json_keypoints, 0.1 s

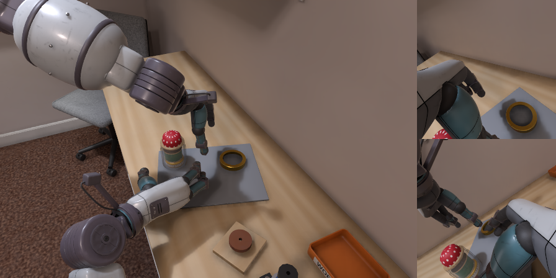R 669 361 82, 32 87 -36, 94 -35 0, 105, tips 21 -5 154, 30 121 155, 6 121 154. L 796 427 108, 21 -6 -98, -56 -82 -7, 58, tips 21 -4 153, 21 -111 155, 9 -54 92. Camera 559 -123 570, 31 72 -63, 91 -42 -2
{"right": {"points": [630.4, 256.5, 125.3, 610.4, 383.1, 81.7, 727.9, 339.7, 81.8], "thumb": [21.4, -4.7, 153.7], "index": [29.8, 121.1, 154.6], "middle": [5.8, 121.0, 154.4]}, "left": {"points": [770.7, 434.5, 224.8, 774.0, 394.7, 105.1, 818.2, 459.1, 110.5], "thumb": [21.0, -4.0, 153.0], "index": [21.2, -111.3, 154.8], "middle": [8.9, -54.2, 92.4]}}

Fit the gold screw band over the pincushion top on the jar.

{"right": {"points": [643.3, 287.7, 109.8, 623.5, 415.9, 70.6, 741.4, 372.3, 70.2], "thumb": [21.5, -5.0, 153.6], "index": [29.8, 121.3, 154.6], "middle": [5.8, 121.2, 154.4]}, "left": {"points": [807.5, 420.3, 214.4, 796.2, 386.4, 93.3, 849.5, 443.9, 97.7], "thumb": [21.4, -3.5, 153.0], "index": [21.2, -111.5, 154.8], "middle": [8.8, -54.0, 92.4]}}
